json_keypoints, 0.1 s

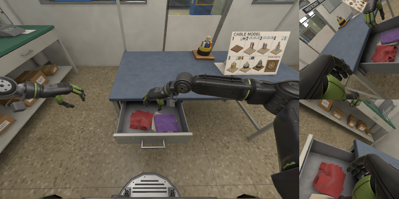R 460 -17 860, 2 6 -100, 38 92 6, 56, tips 15 11 124, 21 82 125, 4 83 125, -13 83 122, -28 85 109. L 443 349 919, 15 -18 -97, -63 74 -23, 41, tips 15 -19 124, 21 -75 125, 4 -75 125, -13 -75 122, -28 -78 110. Base. Head 0 48. Camera 101 2 1318, 67 0 -74, 0 -100 0
{"right": {"points": [457.7, -24.4, 980.1, 445.7, -52.3, 858.0, 474.9, 18.0, 862.8], "thumb": [14.6, 11.0, 124.5], "index": [20.7, 82.1, 125.2], "middle": [4.1, 82.5, 125.2], "ring": [-12.7, 83.0, 121.6], "little": [-28.1, 84.8, 109.2]}, "left": {"points": [425.9, 370.3, 1035.4, 424.1, 371.0, 911.7, 462.7, 326.1, 925.8], "thumb": [15.0, -18.9, 124.2], "index": [21.2, -74.6, 125.4], "middle": [4.0, -74.9, 125.4], "ring": [-12.9, -75.2, 122.0], "little": [-27.8, -77.6, 109.5]}, "base": [0.0, 0.0, 0.000], "head": [-0.002, 0.837]}

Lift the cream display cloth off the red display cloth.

{"right": {"points": [455.9, -15.4, 957.1, 444.4, -43.1, 835.0, 472.0, 26.7, 839.7], "thumb": [14.7, 11.5, 124.5], "index": [20.7, 81.1, 125.2], "middle": [4.1, 82.0, 125.3], "ring": [-12.6, 82.6, 121.7], "little": [-28.0, 84.2, 109.2]}, "left": {"points": [426.0, 370.2, 1035.4, 424.0, 371.1, 911.6, 463.0, 325.8, 925.9], "thumb": [15.0, -18.8, 124.2], "index": [21.2, -74.6, 125.3], "middle": [4.0, -74.3, 125.3], "ring": [-12.9, -75.0, 122.0], "little": [-27.9, -77.4, 109.5]}, "base": [0.0, -0.1, 0.000], "head": [0.000, 0.837]}
